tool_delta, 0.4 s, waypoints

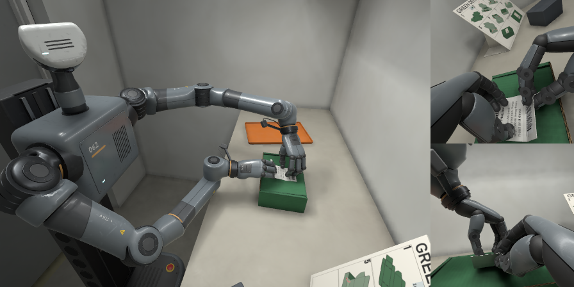R 197 527 657, 77 50 39, 63 -53 -57, 0, tips 17 43 123, 24 54 124, 6 53 125, -13 50 121. L 258 537 662, -7 100 -2, -28 0 96, 31, tips 17 -23 123, 26 -70 125, 6 -70 125, -15 -70 121. Base. Camera 1483, -1 53 85, 100 3 0

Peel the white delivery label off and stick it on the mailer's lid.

R499500501500500500500t501505498i500496499m500495498r500500500 L500499512501500500499t500500500i500500500m500500500r500500500 B500500499
